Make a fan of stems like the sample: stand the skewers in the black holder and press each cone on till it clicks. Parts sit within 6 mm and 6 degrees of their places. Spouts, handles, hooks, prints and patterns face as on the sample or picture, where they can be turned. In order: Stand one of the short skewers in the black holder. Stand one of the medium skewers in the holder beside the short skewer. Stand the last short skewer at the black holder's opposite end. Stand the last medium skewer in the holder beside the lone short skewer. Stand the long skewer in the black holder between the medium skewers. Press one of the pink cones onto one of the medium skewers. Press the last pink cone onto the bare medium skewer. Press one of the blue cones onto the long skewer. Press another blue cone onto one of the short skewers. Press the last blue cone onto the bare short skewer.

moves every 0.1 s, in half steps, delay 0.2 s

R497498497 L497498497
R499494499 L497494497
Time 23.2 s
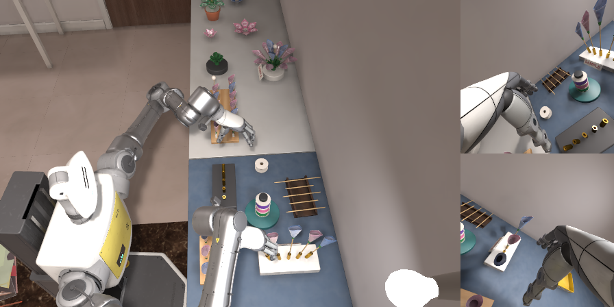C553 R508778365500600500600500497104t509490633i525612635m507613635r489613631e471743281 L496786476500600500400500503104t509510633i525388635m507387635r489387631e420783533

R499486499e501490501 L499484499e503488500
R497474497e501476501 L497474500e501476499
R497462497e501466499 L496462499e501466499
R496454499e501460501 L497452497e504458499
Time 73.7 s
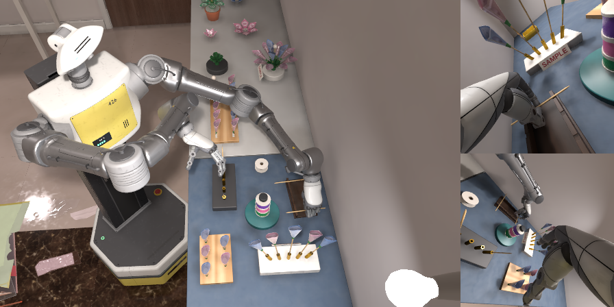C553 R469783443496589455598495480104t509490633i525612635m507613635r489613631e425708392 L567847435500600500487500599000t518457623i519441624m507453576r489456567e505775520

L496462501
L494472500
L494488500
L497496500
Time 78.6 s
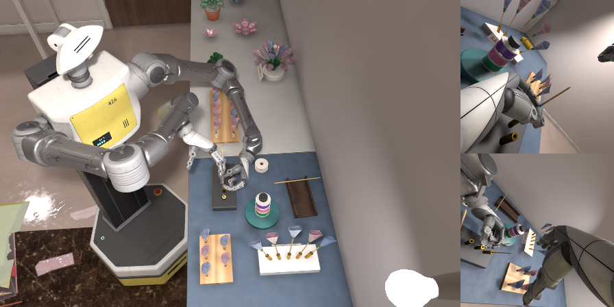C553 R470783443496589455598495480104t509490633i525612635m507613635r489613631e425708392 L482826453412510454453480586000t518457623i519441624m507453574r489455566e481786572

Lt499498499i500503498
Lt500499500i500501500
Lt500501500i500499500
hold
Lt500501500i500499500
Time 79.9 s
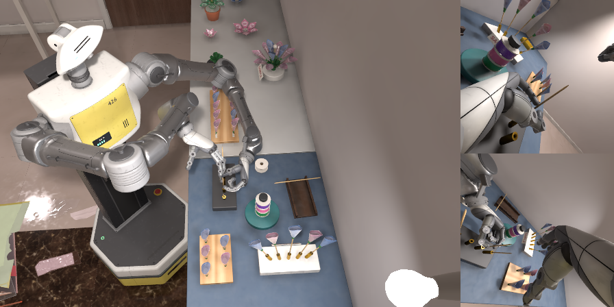C553 R469783443496589455598495480104t509490633i525612635m507613635r489613631e425708392 L482826453412510454453480586005t517464622i518435623m507453577r489456569e481785572

L511496506m500500502
L524496510500502497500m500500502
L535500510503504489500
L545504509503506480500
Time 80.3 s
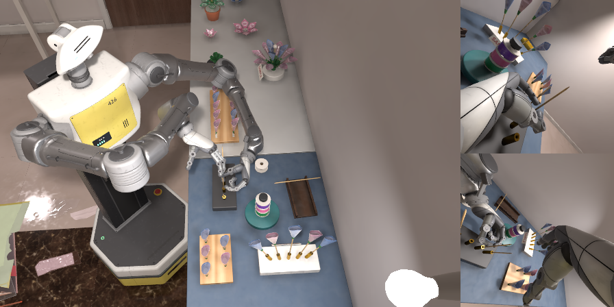C553 R469783443496589455598495480104t509490633i525612635m507613635r489613631e425708392 L484826454412510454453480586005t517464622i518434623m507453579r489456571e481785572

L555506508505508473500e529480481
L561508508506510469500
L561506508508510465500
L558506508508510465500
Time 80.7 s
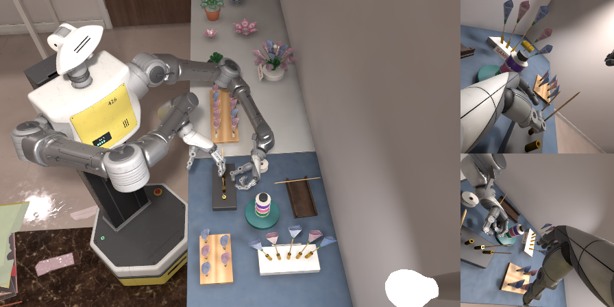C553 R470783443496589455598495480104t509490633i525612635m507613635r489613631e425708392 L494827456412523458455485588005t517464622i518434623m507453580r489456571e485782570

L554504506508510465500
L551504506508510465500
L551504506508510465500
L551504506508510465500
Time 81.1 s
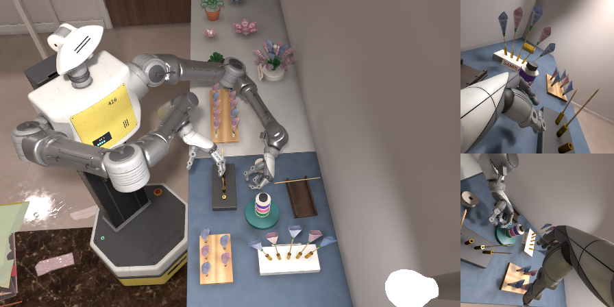C553 R470783443496589455598495480104t509490633i525612635m507613635r489613631e425708392 L509831458419550468459492591005t517464622i518434623m507453580r489456571e491778565

L549502508509510463500
L549500508509510463500
L549500508508508465500
L551500509508510465500e516480485
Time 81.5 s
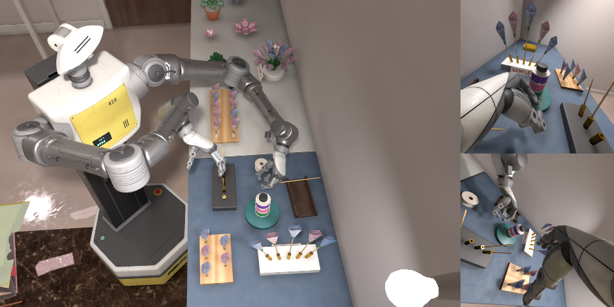C553 R470783443496589455598495480104t509490633i525612635m507613635r489613631e425708392 L522833460434571477465497594005t517464622i518434623m507453580r489456571e495774562

L551500512508510465500e516482485
L554498512508510465500e513484487
L552500513509510466500
L555498516509510466500
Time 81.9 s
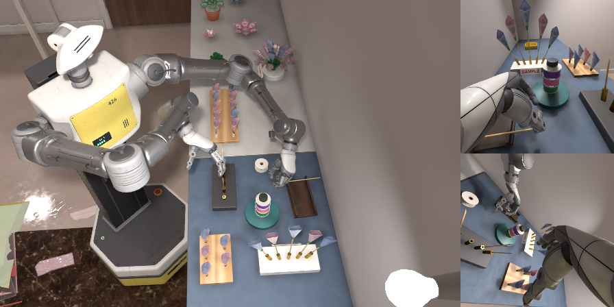C553 R470783443496589455598495480104t509490633i525612635m507613635r489613631e425708392 L533834462451586485471501596005t517464622i518434623m507453580r489456571e498769559

L558498516508510465500
L559498518508510465500
L562496521509508466500
L563496522509508466500
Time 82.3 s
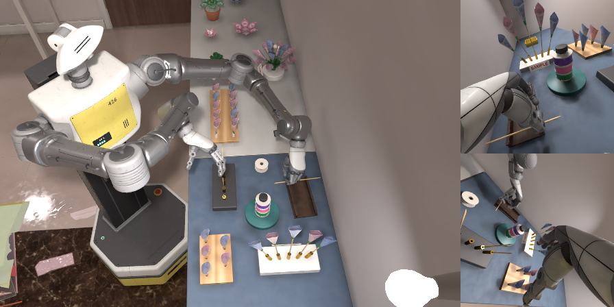C553 R469783443496589455598495480104t509490633i525612635m507613635r489613631e425708392 L549835466476597494480501598005t517464622i518434623m507453580r489456571e500767557

L551496518507508473500
L535496513505506482500
L517498506502502490500
L503498503
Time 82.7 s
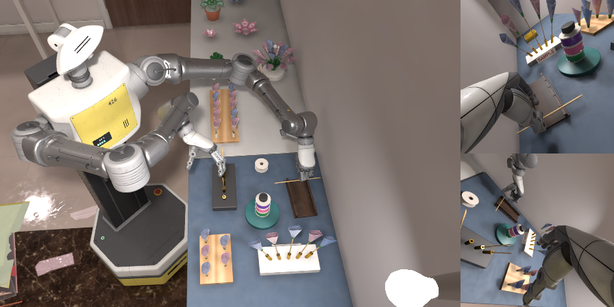C553 R470783443496589455598495480104t509490633i525612635m507613635r489613631e425708392 L563835470497600500487500599005t517464622i518434623m507453580r489456571e502765556

hold
hold
L496514499
L496530499
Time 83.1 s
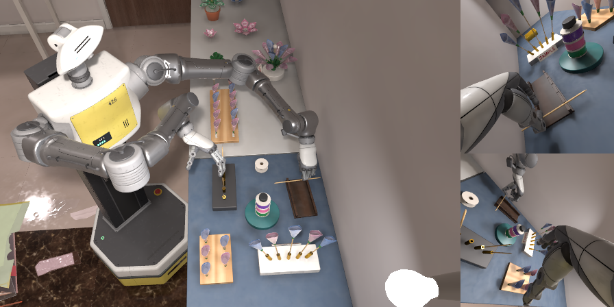C553 R469783443496589455598495480104t509490633i525612635m507613635r489613631e425708392 L565835471500600500487500599005t517464622i518434623m507453580r489456571e502765555

L494540500
L496542501
L496536499
L497524500
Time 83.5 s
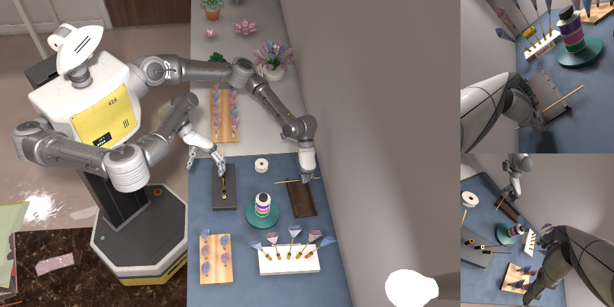C553 R470783443496589455598495480104t509490633i525612635m507613635r489613631e425708392 L564842471500600500487500599005t517464622i518434623m507453580r489456571e501769554

L496512499
hold
hold
hold
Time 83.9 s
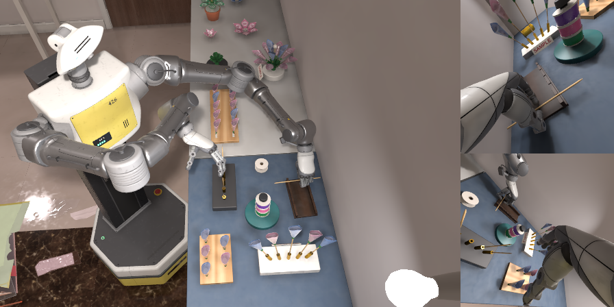C553 R469783443496589455598495480104t509490633i525612635m507613635r489613631e425708392 L564847471500600500487500599005t517464622i518434623m507453580r489456571e500772552

Lt500497500i500503500
L497496503t501496500i501504500
Lt501496500i501505500
Lt501496500i501505500
Lt501496500i500505500
Lt501496500i500505500
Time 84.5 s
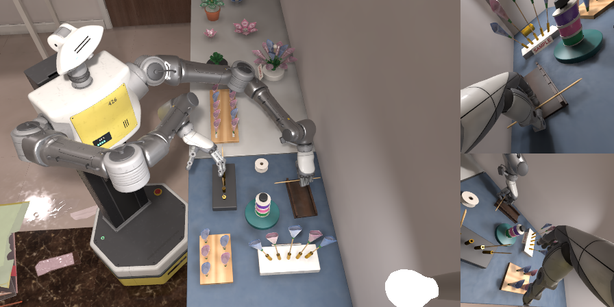C553 R470783443496589455598495480104t509490633i525612635m507613635r489613631e425708392 L564847471500600500487500599000t518461622i519438624m507453580r489456571e500772552

Lt501496500i500505500
Lt500498499i500502498m500500499
L497496500i501502498m500500497r500500497
hold
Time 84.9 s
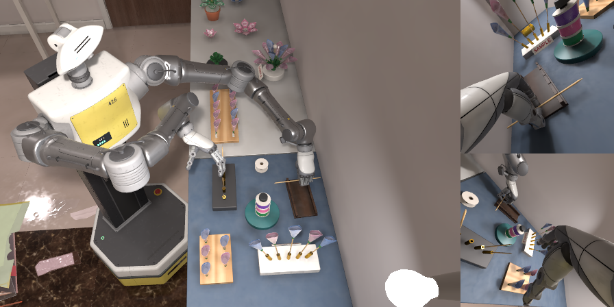C553 R469783443496589455598495480104t509490633i525612635m507613635r489613631e425708392 L564847471500600500487500599000t518458623i519441625m507453580r489456571e500772552

Lt500497499i500503499m500500496r500500497
Li500503499m500500497r500499497
hold
hold
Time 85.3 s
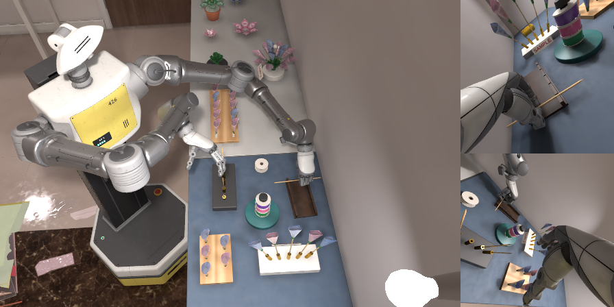C553 R470783443496589455598495480104t509490633i525612635m507613635r489613631e425708392 L564847471500600500487500599000t518458622i520441624m507453577r489456568e500772552

L497486500
L497468500
L496466499
L496482499e506488497
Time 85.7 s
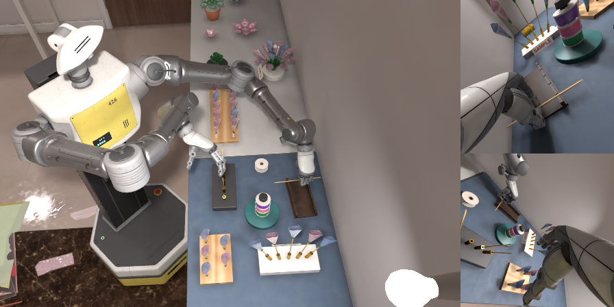C553 R469783443496589455598495480104t509490633i525612635m507613635r489613631e425708392 L564847471500600500487500599000t518458622i519442624m507453575r489455566e500772552

L497494500
hold
hold
L484488498499502504500
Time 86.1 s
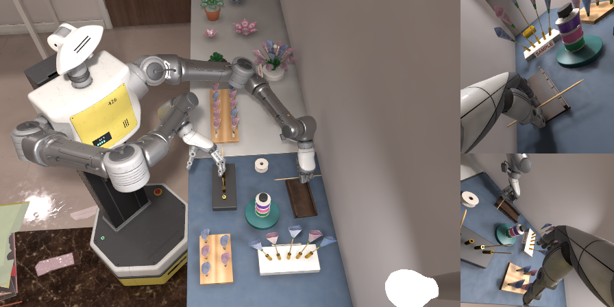C553 R469783443496589455598495480104t509490633i525612635m507613635r489613631e425708392 L564842471500600500487500599000t518458622i519442624m507453575r489455566e501768554

L470478495498502510500
L449476494500502520500
L434476492500504528500
L428478492498506533500
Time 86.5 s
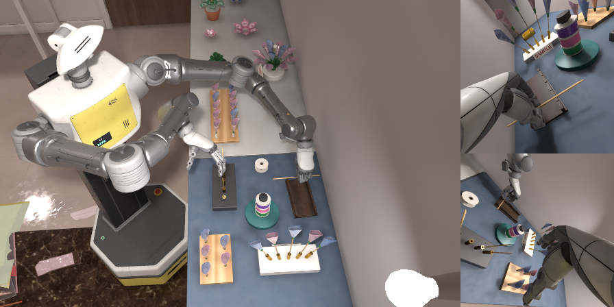C553 R470783443495589455598495480104t509490633i525612635m507613635r489613631e425708392 L561840470496600500488500599000t518458622i519442624m507453575r489455566e501767555

L424480493498504535500
L424480493498504538500
L427478493498504538500
L431478495497504537500
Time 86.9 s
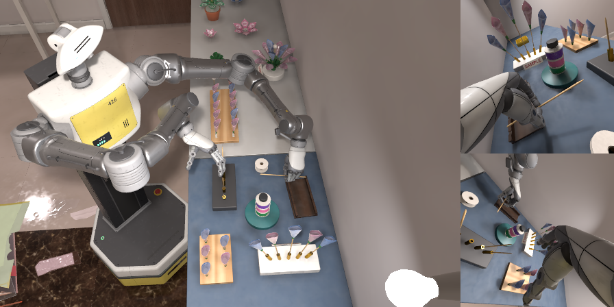C553 R469783443496589455598495480104t509490633i525612635m507613635r489613631e425708392 L548836469477597500491498600000t518458622i519442624m507453575r489455566e501766557

L434480495498504535500
L435478493499504537500
L436478495498504538500
L438478496498504538500
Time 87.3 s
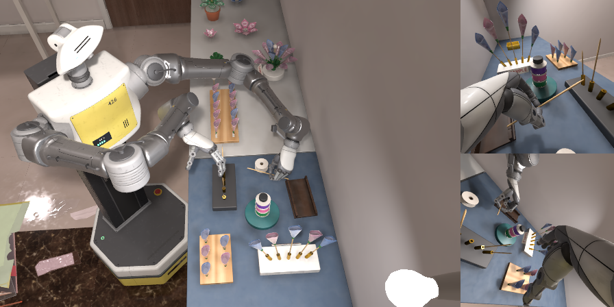C553 R469783443496589455598495480104t509490633i525612635m507613635r489613631e425708392 L531832468452588499494497600000t518458622i519442624m507453575r489455566e500767558

L439478498501504538500
L441476499501502538500e500510492
L442476498499502537500
L445476498499502537500
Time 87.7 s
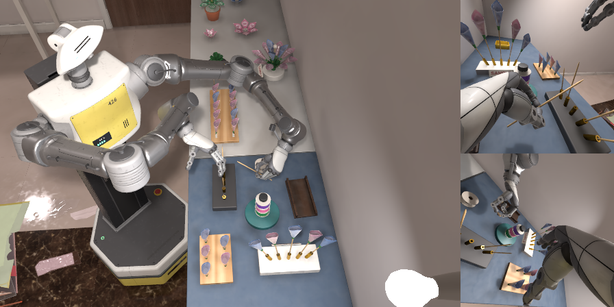C553 R470783443496589455598495480104t509490633i525612635m507613635r489613631e425708392 L515826468428569502498496600000t518458622i519442624m507453575r489455566e499769557

L443476496499502537500
L443474496499502537500
L445474498499500537500
L445474498499500537500
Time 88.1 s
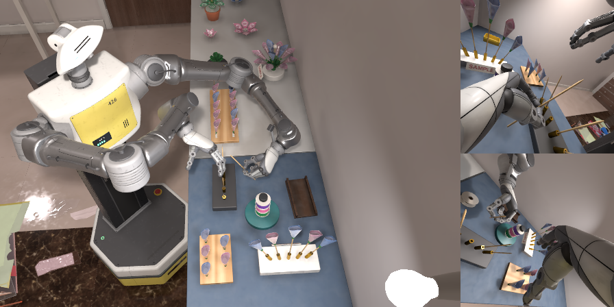C553 R469783443496589455598495480104t509490633i525612635m507613635r489613631e425708392 L503820467412547503501496600000t518458622i519442624m507453575r489455566e498772557

L445476495498500535500
L446476494500500534500
L451480495501500533500
L465488495500500525500e480536497
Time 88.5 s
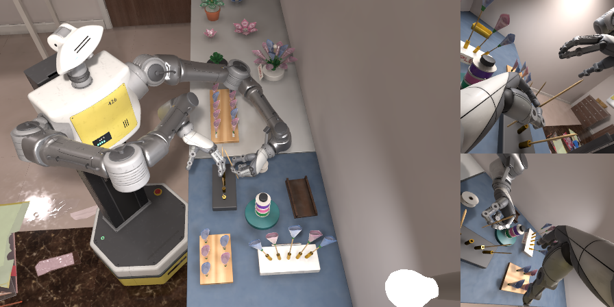C553 R469783443496589455598495480104t509490633i525612635m507613635r489613631e425708392 L490814467402521503502497600000t518458622i519442624m507453575r489455566e495776559

L477496497498500518500e482538493
L489498497498500510500
hold
Lt499497499m500500499
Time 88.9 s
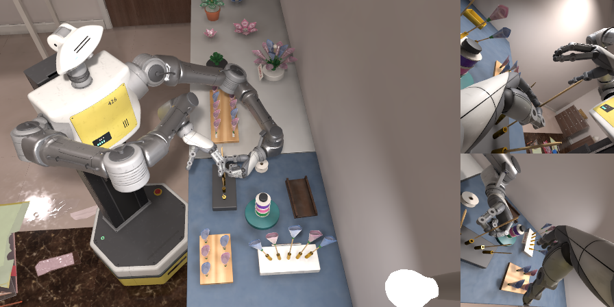C553 R469783443496589455598495480104t509490633i525612635m507613635r489613631e425708392 L483810466400502503503497600000t518458622i519442624m507453575r489455566e491783560

Lt499497499
L497500500t499497499
L496508501503500500500t499497499
L494516500t499497499e490520493
L496518499t499497499e485528490
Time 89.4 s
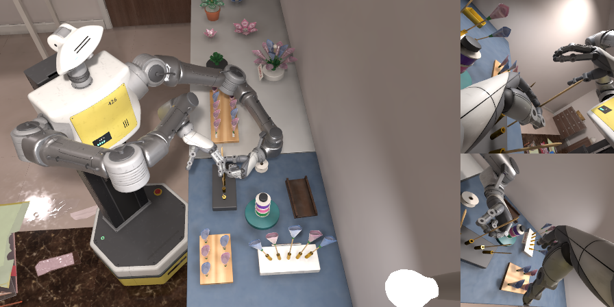C553 R469783443496589455598495480104t509490633i525612635m507613635r489613631e425708392 L482810466400500503503498600000t518458622i519442624m507453574r489455566e491783559

L496518499t499497499e486526488
L497522500t499497499
L497528500t499497499
L497530500t499497499
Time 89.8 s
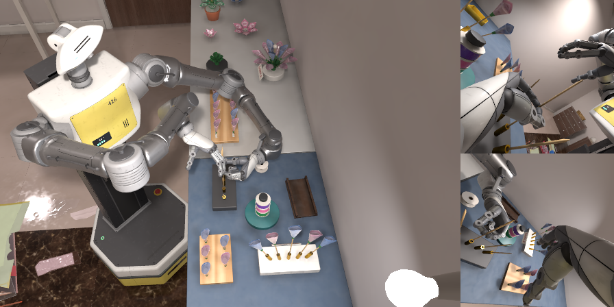C553 R470783443496589455598495480104t509490633i525612635m507613635r489613631e425708392 L482814466400500503503496600000t518458622i519442624m507453574r489455566e488788558

L497528500t499497499
L497516500t499497499
Lt499497499
Lt499497499
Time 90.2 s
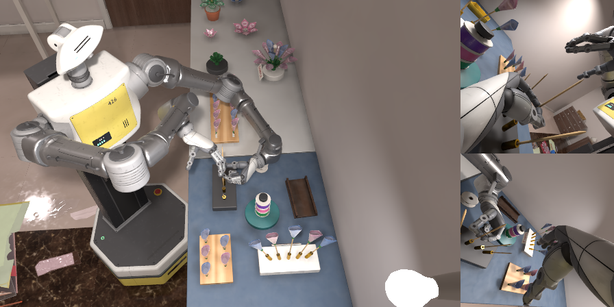C553 R470783443496589455598495480104t509490633i525612635m507613635r489613631e425708392 L482821466400500503503496600000t518458622i519442624m507453574r489455566e487791556

Lt499497499
R494500497 Lt499498500
R487502484503500500500 Lt500499500i500501500
R482504467507500499500 L500498500t500501500i500499500
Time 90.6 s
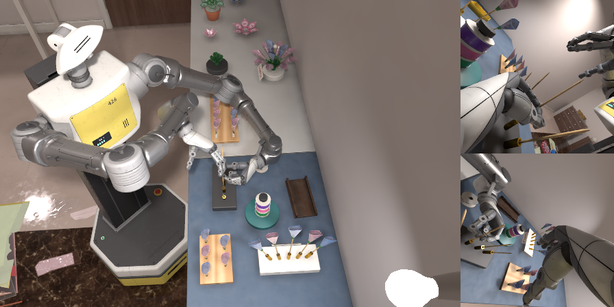C553 R469783443496589455598495480104t509490633i525612635m507613635r489613631e425708392 L482822466400500503503496600000t518458622i519442624m507453574r489455566e487792555

R470508443508502500500e466512430 L510496499
R457512422510502502500e449514410 L521494499500500497500t500501500i500499500
R452514410513502502500e435514404 L531482500499498490500t500501500i500499500
R450514409511502500500e424512401 L537468503496498482500t499505500i499494500m500500502r500501502
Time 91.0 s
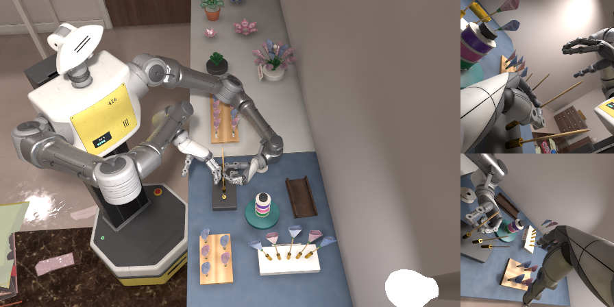C553 R466784436496591459598495479104t509490633i525612635m507613635r489613631e420709383 L483822466400500503503496600000t518459622i519441624m507453574r489455566e487791555

R449516410510502502500 L542456503495498474500m500501503r500501504
R448516409511502503500 L549452502495496469500m500500505r500501504
R449516407513504502500 L551452498495496466500m500500502r500500503
R449516407511504500500 L547456496493496465500m500500502
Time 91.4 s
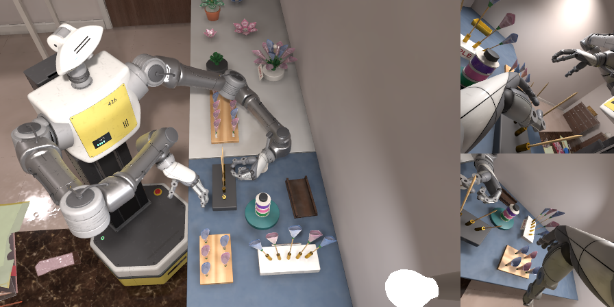C553 R455788417495594467597498478104t509490633i525612635m507613635r489613631e403712362 L492817466401513502501499600002t517463622i519436624m507453576r489456568e491786555

R448516409511504500500 L545460492493496465500m500499502r500500501
R446516410511504500500 L544464491493496465500
R445516412511506500500 L543468489493496467500
R443516410513506499500 L540468486493496467500
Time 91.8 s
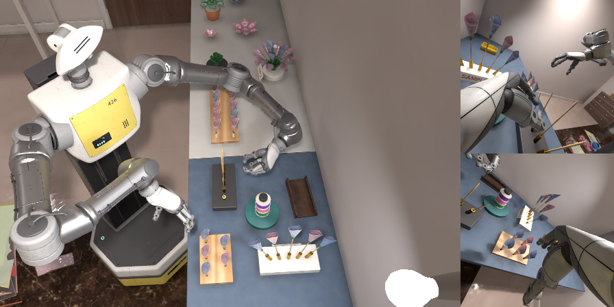C553 R443793395494597478597501475104t509490633i525612635m507613635r489613631e378714345 L505808464409541497498504600004t517464622i518435624m507453579r489456571e496777557

R443518410511506497500 L537470486493496465500e516470496
R440518410513508496500 L538472485493496465500e516470496
R440516413511508495500 L538476485493496465500
R439514414511508495500 L538478485493496465500
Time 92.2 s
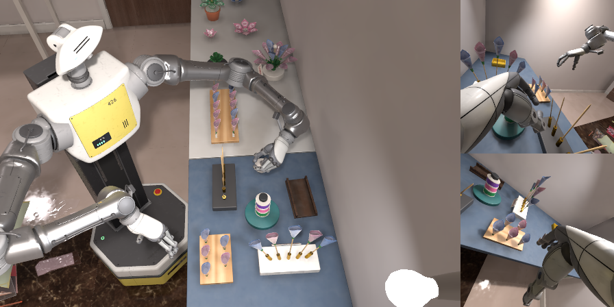C553 R430797375494599487596502471104t509490633i525612635m507613635r489613631e349715337 L515802461423563491497510599004t517464622i518435624m507453580r489456571e499771557

R439514417511508495500 L536476485492498466500
R442514423510508493500 L536476485493498467500
R454510439509506494500 L537476484495496466500
R469506460507506496500 L537476486493496465500
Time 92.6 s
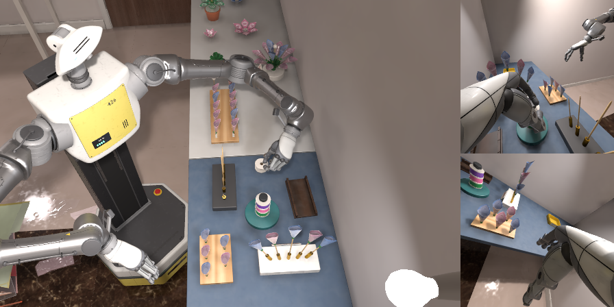C553 R417801357498600496594500466104t509490633i525612635m507613635r489613631e322715339 L525798457442580486499517599005t517464622i518435624m507453580r489456571e501766557

R485502481 L537478489492496466500
L535476491492496469500
R499500501 L527478493495498474500
L517482497496498482500
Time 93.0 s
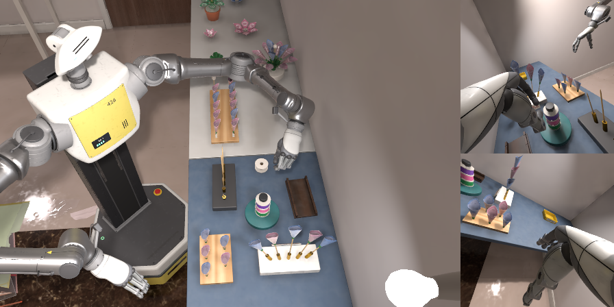C553 R412802350501600500593499462104t509490633i525612635m507613635r489613631e311715342 L534794453464591480501522598005t517464622i518435624m507453580r489456571e502763557

L508490500
L501496501500500497500
hold
hold
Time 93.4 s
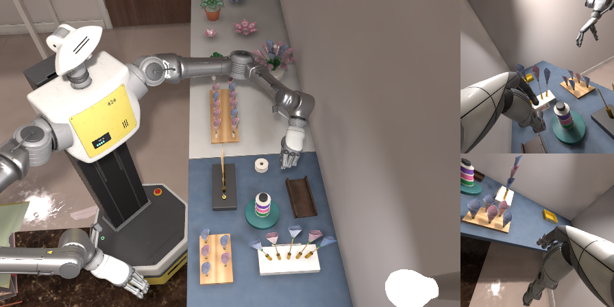C553 R411802350501600500593499462104t509490633i525612635m507613635r489613631e311715342 L539791452475594477502524597005t517464622i518435624m507453580r489456571e502761557

hold
hold
R499498504 L497500503
hold
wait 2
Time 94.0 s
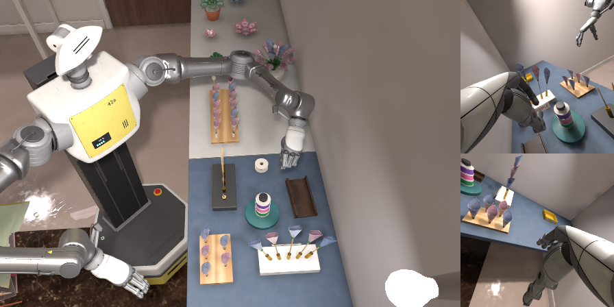C553 R412802350501600500593499462104t509490633i525612635m507613635r489613631e311715342 L538791453475594478503524597005t517464622i518435624m507453580r489456571e502761557

B500500504
B500500515
B500500529
B500500543
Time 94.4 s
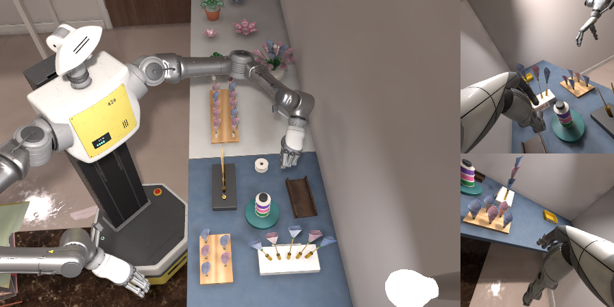C553 R413802351501600500593499463104t509490633i525612635m507613635r489613631e311715341 L539791454475594478502524597005t517464622i518435624m507453580r489456571e502761558

B500500555
B500500564
B500500568
B500500569
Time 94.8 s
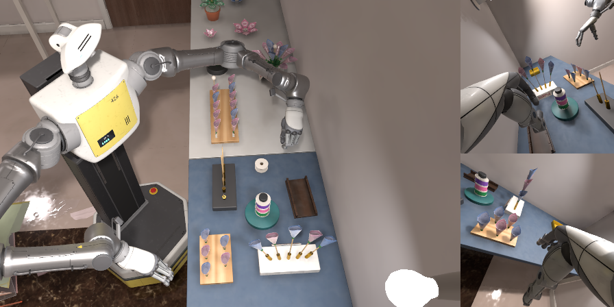C553 R433802359501600500597499477104t509490633i525612635m507613635r489613631e330715336 L542791480479594474488524596005t517464622i518435624m507453580r489456571e492761575

B500500566
B500500559
B500500549
B500500537
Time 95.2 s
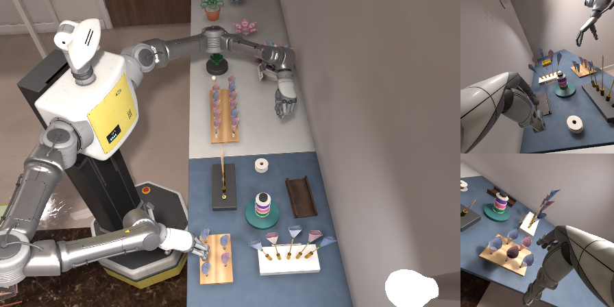C553 R455802375501600500600499495104t509490633i525612635m507613635r489613631e363715333 L541791513484594471470524593005t517464622i518435624m507453580r489456571e472761600

B500500521
hold
hold
hold
